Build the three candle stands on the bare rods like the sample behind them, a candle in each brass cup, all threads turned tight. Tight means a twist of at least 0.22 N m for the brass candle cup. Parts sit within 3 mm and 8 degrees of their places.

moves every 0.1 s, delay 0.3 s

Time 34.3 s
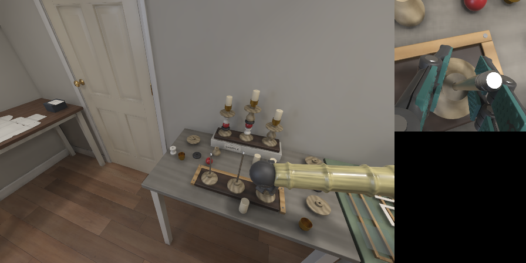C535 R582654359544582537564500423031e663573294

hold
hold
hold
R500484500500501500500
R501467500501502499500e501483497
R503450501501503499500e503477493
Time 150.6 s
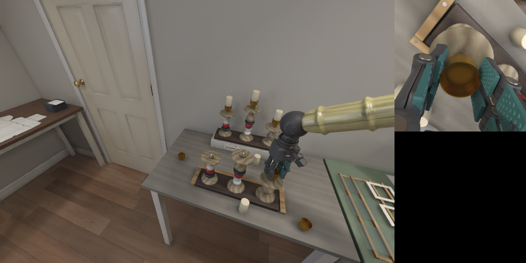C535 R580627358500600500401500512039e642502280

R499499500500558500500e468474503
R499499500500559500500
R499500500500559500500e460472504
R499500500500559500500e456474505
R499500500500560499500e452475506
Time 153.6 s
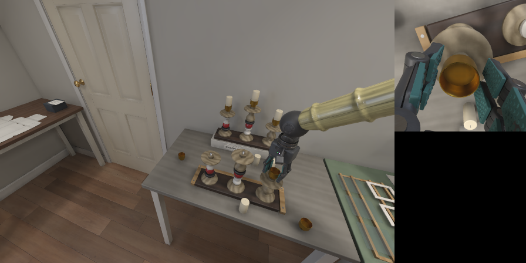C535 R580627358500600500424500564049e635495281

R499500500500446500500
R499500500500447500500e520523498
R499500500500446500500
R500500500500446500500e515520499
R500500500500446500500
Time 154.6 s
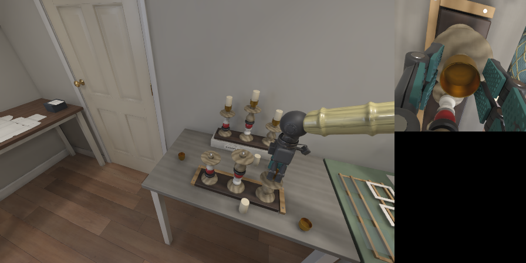C535 R580627358500600500477500403049e655518279

R499500500500448500500
R499500500500448500500e507514500
R499500500500449500500
R500500500500448500500e507513499
R500500500500448500500
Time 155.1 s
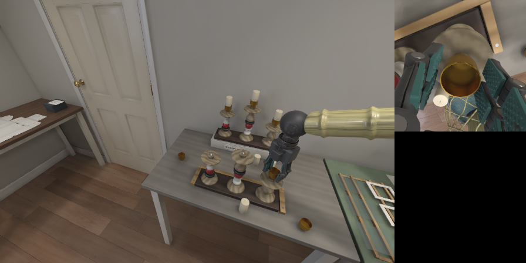C535 R581627358500600500560500420049e659524279

R500500500500448500500e506513500
R499499500500448500500
R499500500501449500500e505510499
R499500499501455500500
R500500499500474500500
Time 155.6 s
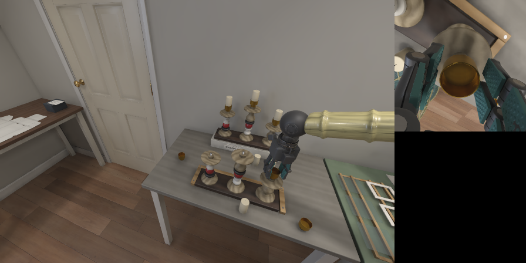C535 R581627358500600500599500514049e662532279

hold
R500499500500499500500
R499500500
hold
R500500500500507500460
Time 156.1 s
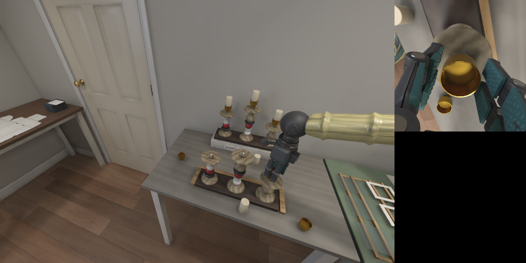C535 R581627358500600500579500561049e663534279

R500499500500526500460e499498500
R499499500500543500460
R499500500500551500490e495491501
R499500500500553500490
R499500500500552500490e495489501
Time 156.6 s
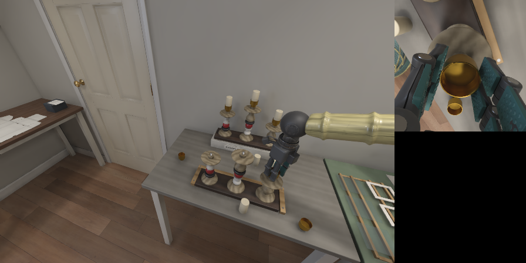C535 R581627358500600500592500540040e663533279

R499500500500552500500
R500500500500552500500e495489500
R500500500500552500500
R500500500500552500500e494488500
R499500500500552500500
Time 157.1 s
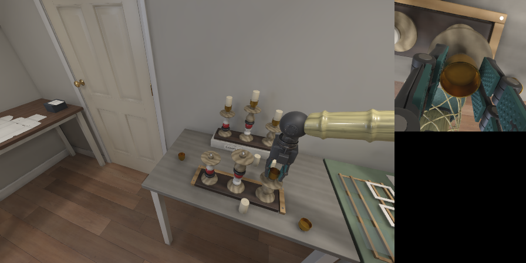C535 R581627358500600500579500438039e660526279

R499499500500553500500e492487500
R499499500500552500500
R500500500500552500500e491485500
R500500500500553500500
R500500500500554500500e489483500
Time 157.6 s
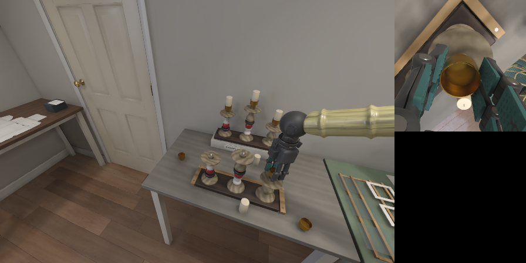C535 R580627358500600500493500400039e655519279

R499500500500554500500
R499500500500554500500e486481501
R499500500500554500500
R499500500500555500500e483479502
R499500500500555500500
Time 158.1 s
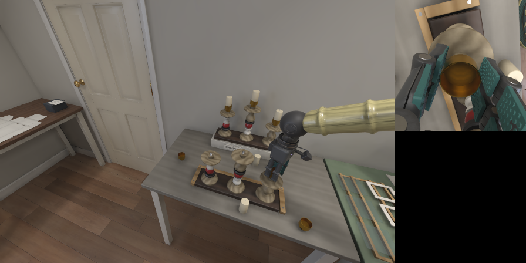C535 R580627358500600500412500452039e649509280

R499500499500555500500e478477502
R499500499500557500500
R499500499500557500500e471475503
R499500500499557500500
R499500500499558500500e464473505
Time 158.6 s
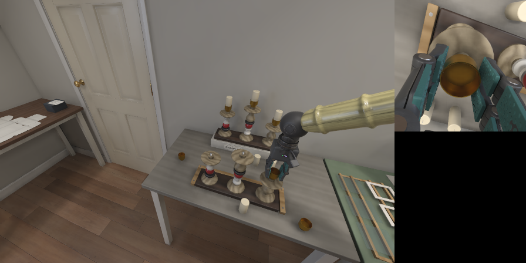C535 R580627358500600500409499542039e640500280

R499500500500559500500e460473506
R499500500500559500500e456474506
R499500500500560500500e452475507
R499500500500560499500e450477508
R499500500499560499500
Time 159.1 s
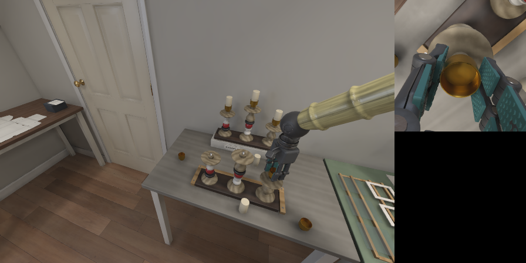C535 R580627358499600500505500600039e618483283

R499500500500555499500e451483507
R499500500500545499500
R499500500500540499500e456489507
R500500500500517499510e468493505
R499500500500477499500
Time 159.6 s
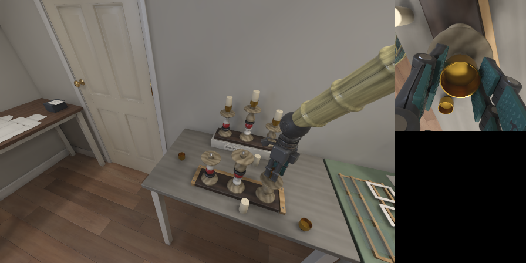C535 R581627358500600500585500553039e598475286

R500499500500449499500
R502500499500440500500e547512493
R501500500500440500500e553516492
R499500500500440500500
R499500500500441500500e549523493
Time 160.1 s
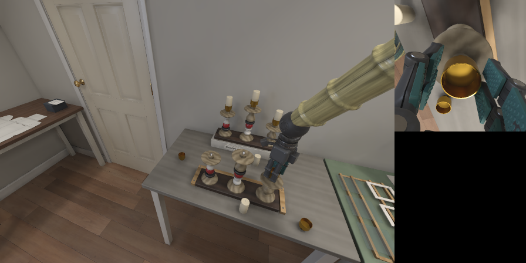C535 R580627358500600500562500578049e598475286

R500500500500441500500e549526493
R501500500500441500500e546527494
R500500500500440500500e543528495
R499500500500441500500e538528496
R499500500500442500500e534528496
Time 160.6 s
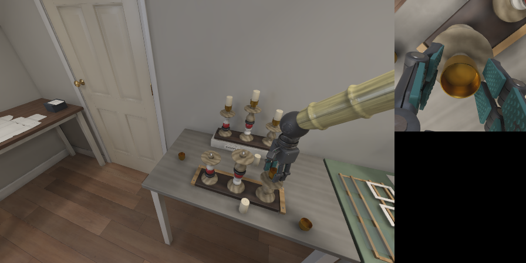C535 R580627358500600500467500594049e620484283

R500500500500444500500e529527497
R500500500500445500500e526526497
R499500500500446500500e523524498
R499500500500447499500e520522499
R499500500500446499500
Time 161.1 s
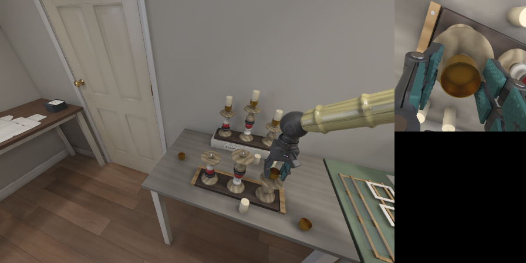C535 R581627358500600500401500514049e639499281

R499500500500446500500e516521498
R499500500500446500500
R501500500500446500500e514519498
R500500500500446500500
R499500500500447500500e512518499
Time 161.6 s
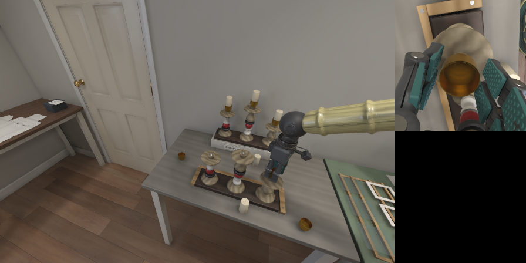C535 R580627358500600500443500418049e651513279

R499500499500447500500
R500500500500447500500e509516500
R500500500500448499500
R499500500500448500500e508514500
R499500500500449500500
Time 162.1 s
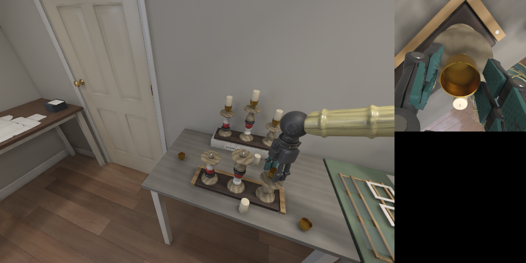C535 R581627358500600500538500408049e657522279

R500500500500448500500e508514499
R500500499500448500500
R499500500500448500500e505512500
R499500500500449500500
R500500500500448500500e505512500
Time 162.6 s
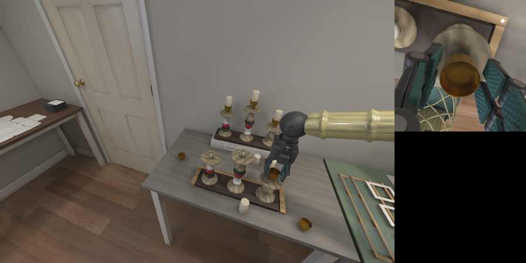C535 R581627358500600500598500480049e661529279

R500499500500453500500
R499500500500471500500
R499500500
hold
hold
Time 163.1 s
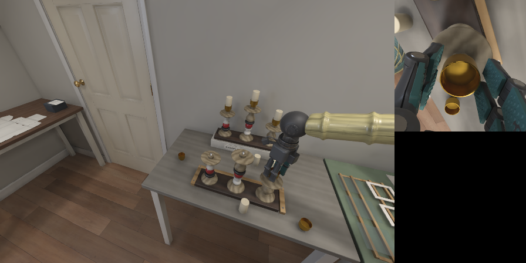C535 R580627358500600500582500558049e663533279

R500500500500522500460e499498500
R500500500500543500460
R499499500500551500460e496491500
R499499500500551500490
R499499500500552500490e494489501
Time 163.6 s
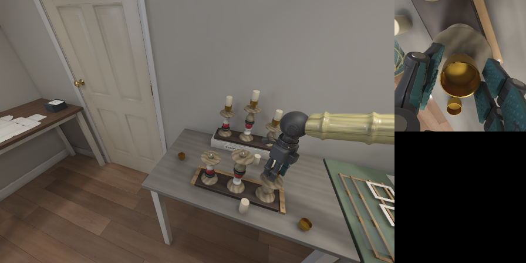C535 R581627358500600500595500531039e662532279

R499499500500551500490
R499499500500551500500e495489500
R499499500500551500500
R499499500500551500500e493488501
R499499500500553500500
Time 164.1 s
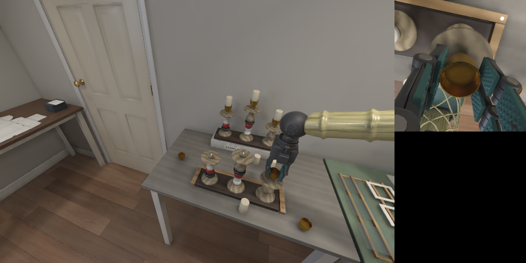C535 R581627358500600500580500440039e660526279

R500499500500553500500e492487500
R499499500500554500500
R499499500500554500500e491485500
R499499500500553500500
R499499500500554500500e488483501
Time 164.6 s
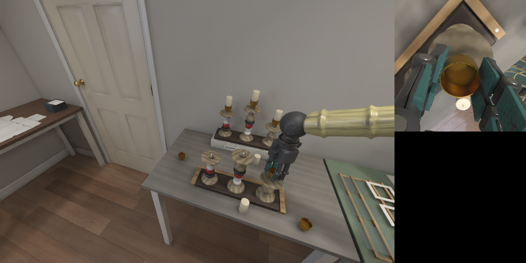C535 R581627358500600500504500400039e656520279

R499499499500554500500
R499499499500555500500e486481501
R499499499500555500500
R499499499500554500500e482479502
R499499499500555500500
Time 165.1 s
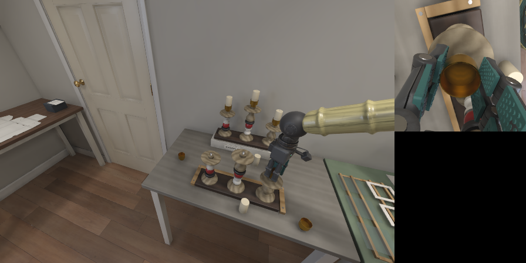C535 R580627358500600500412500452039e648509280

R499499499500555500500e477476502
R499499499500556500500
R499499499500557500500e471475503
R499499500500557500500
R499500500500556500500e464474504
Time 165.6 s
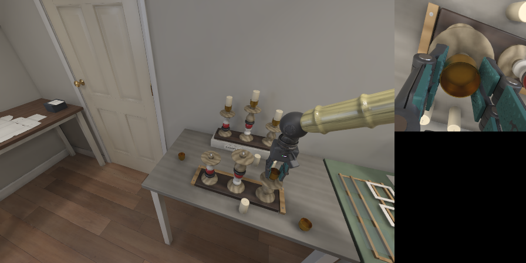C535 R580628358500600500413500550039e636496281

R499500500500556500500
R499500500500556500500e458475505
R499500500500557500500
R499500500500556500500e454478507
R499500500500544499500
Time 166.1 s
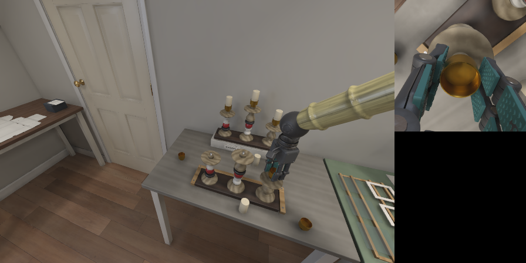C535 R581627358499600500502500600039e617483284

R499500500500527499500e475491504
R499500500500518499500
R499500500500515499500
R499500500500515500500e474492504
R499500500500515500500e467491505
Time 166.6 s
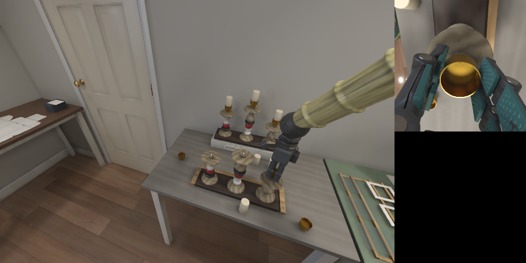C535 R580627358500600500566500575039e600476286

R499500500500515499500e466492506
R499500500500516499500e467494506
R499500500500516499500e467495505
R499500500500515499500e467496505
R499500500500515499500e466497506
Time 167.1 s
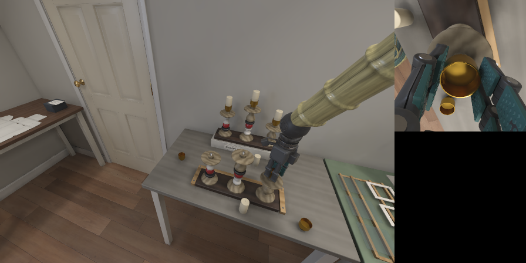C535 R580628358499600500585500553039e585472288

R500500500500516499500e466497506
R500500500500516499500e466499506
R500500500500515499500e467500506
R500500500500515499500e467501506
R500500500500516499500e467502506
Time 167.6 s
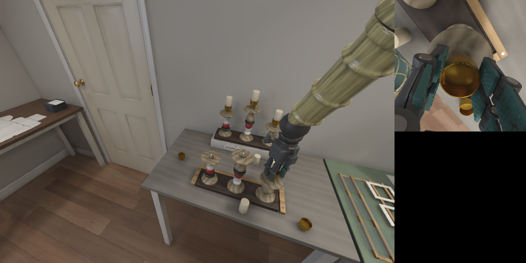C535 R580627358499600500596501528039e573471290

R500500500500513499500
R500500500500509499500e480502504
R500500500500499500500e501500500
hold
hold
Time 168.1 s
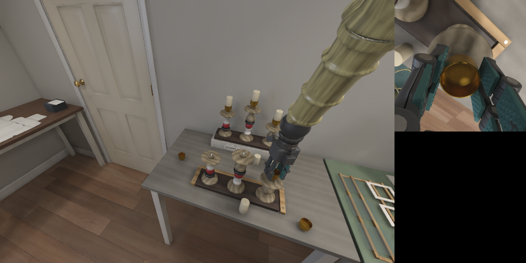C535 R580627358499600500600501504039e559471292

hold
hold
R500500500500506500500e489501502
R500500500500511500500e478503504
R500500500500509500500
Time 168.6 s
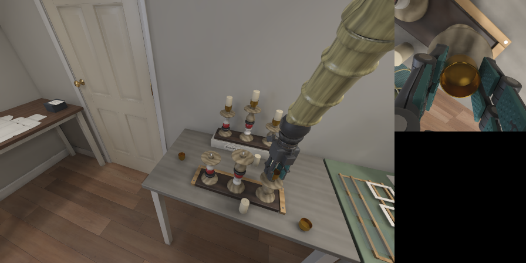C535 R580627358499600500600501505039e559471292

hold
hold
R500500500500502500500
hold
R500500500500510500500
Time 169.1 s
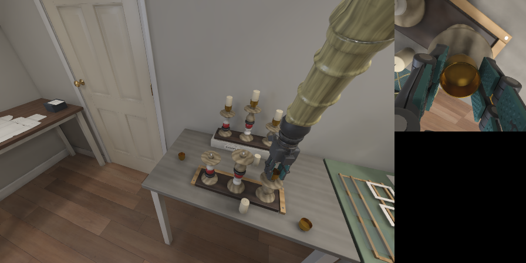C535 R580627358499600500600501495039e554472293

R500500500500525500500
R500500500500528500500
hold
R500500500500507500500
hold
hold
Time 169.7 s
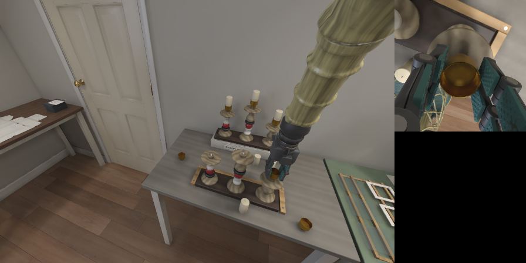C535 R580627358499600501595501470039e548473294

R500500499500502500520
hold
hold
hold
hold
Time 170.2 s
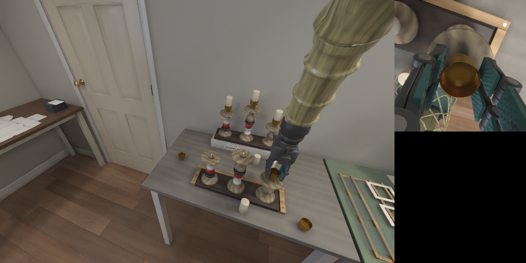C535 R580627358499600501595501467045e547473295

hold
hold
hold
R501500500
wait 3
R499485500499500499500
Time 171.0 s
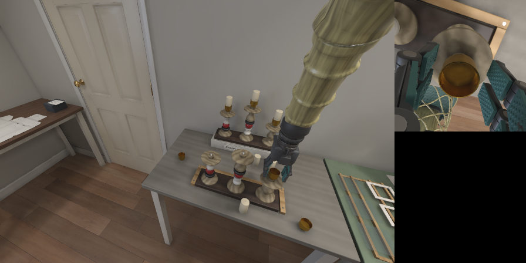C535 R581627358499600501594501466059e547473295

R500468499
R500452498500500499500e485481469
R502444496e486479463
R506442494500503500500e485481462
R508448491499505500500e487485466
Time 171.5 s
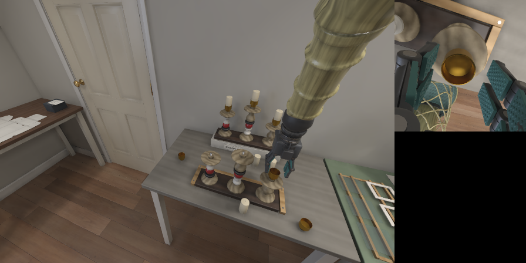C535 R581619358500600500594500466059e543471290

R512466485499506500500
R517488480500507500503
R522515476500510500500
R524535473499513500500
R523548473499515500500
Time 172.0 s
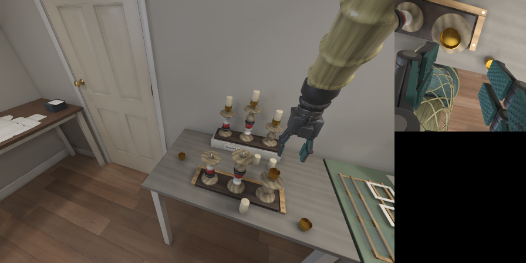C535 R586594351500600501591500458062e537461271

R522552475500516500500e515514531
R520554476500517500500e512519538
R519554477500517499500e510524542
R518555478500516499500e513528545
R518556479500515499500e526528541
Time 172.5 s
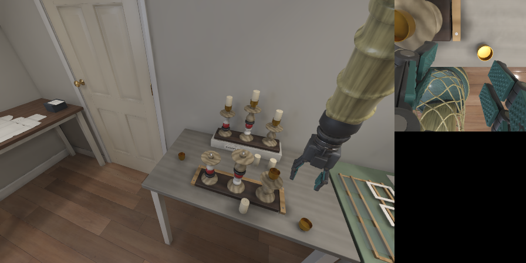C535 R598619337499600500576501435062e545467285

R516553481500512499500e532528537
R514548484500510500500e531528533
R508536490500507500500e522523525
R503524494500504499500e516515515
R501511497e509506506
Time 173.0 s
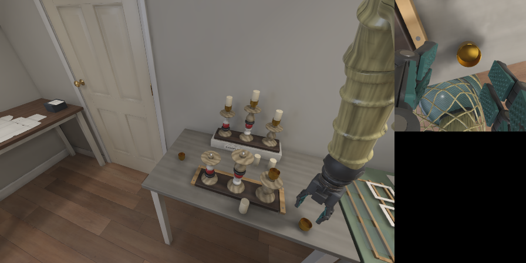C535 R608648327499600500557500417062e559482306

Re504502502
hold
hold
R499508501
R499517501
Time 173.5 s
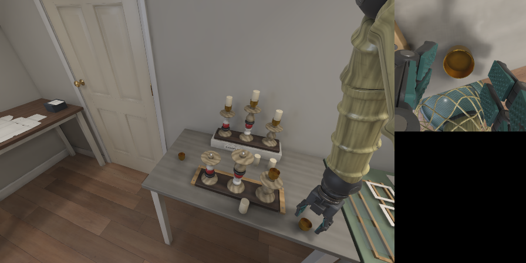C535 R609654325500600500553500415062e563486310

R500520500
R500519500e517512508
R499513500e508510508
R499507500e502507506
R499502500e501502502
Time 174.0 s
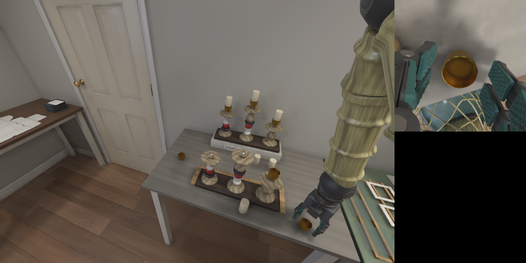C535 R609661325500600499554499416062e569489313

Re501501500
R500500500
hold
R500500500500500500460
R500500500500500500460
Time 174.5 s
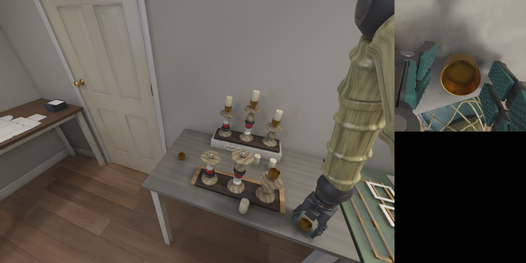C535 R608664326500600500554499416062e571492315

R500500500500500500460
R499499500500500500460
R499497500500499500490
R499484500500492500490
R499469500500484500490
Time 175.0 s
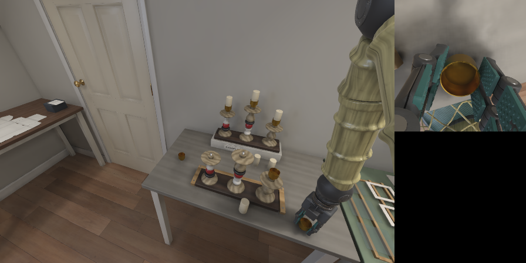C535 R609664326500600500554500416039e571492315

R496454503500474500500
R493448505500465500500
R492449507500461500500
R490455509499461500500
R486459512499461500500
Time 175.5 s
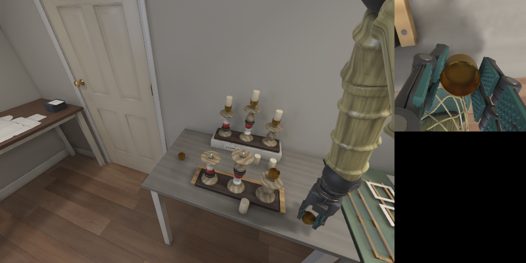C535 R607646327500600500581500441039e558481305

R483463515499461500500
R481467516500462500500
R480471518500462501500
R478474519500462501500
R476476521500462501500e506487478
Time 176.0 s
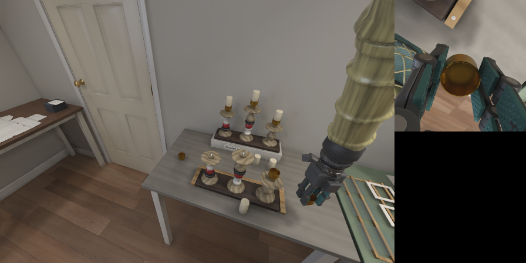C535 R600627333501600500600499504039e548470291

R474479522500462500500e509489481
R474481522500461500500e510492485
R473482523500461501500
R471483524500461501500
R470485525500462501500
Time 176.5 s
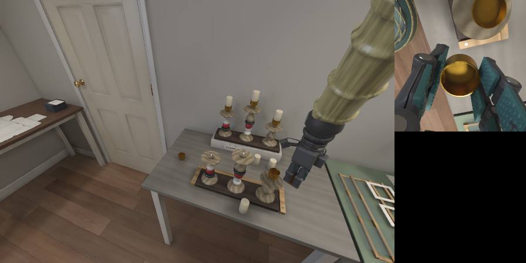C535 R588614343501600500572499569039e548463279

R469485527500462501500
R467486529500462500500
R465486530500462500500e517503505
R462487531500464501500
R464488530500468501500
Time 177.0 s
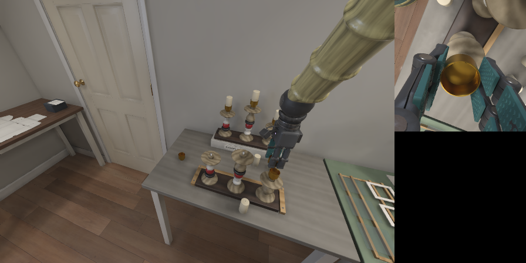C535 R570604359501600500500500600039e555461275

R472491524500477501500
R480494516500486500500
R490497508501493500500
hold
hold
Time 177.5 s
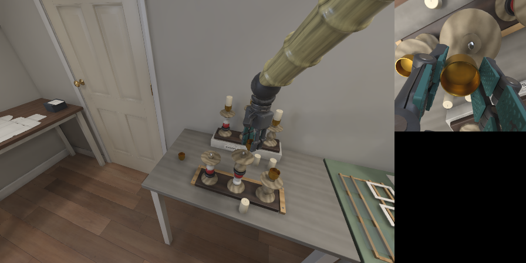C535 R554599372500600500453501588039e560463279

R500500499
R498500499
R493501495
R489502491
R490504491
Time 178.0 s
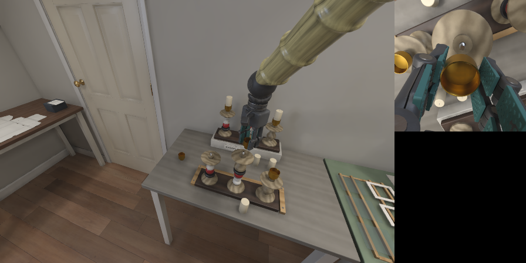C535 R552598373500600500449500586039e559464280

R494505495
R498506498
R500507500
R500507500
R499506499
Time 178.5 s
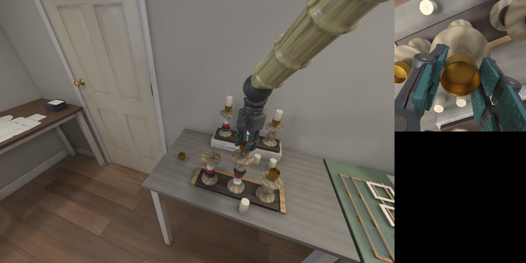C535 R549600370500600501449500586039e557463280

hold
hold
R500502500500522500500
R500502500500544500500e462501500
R499502500500552500500
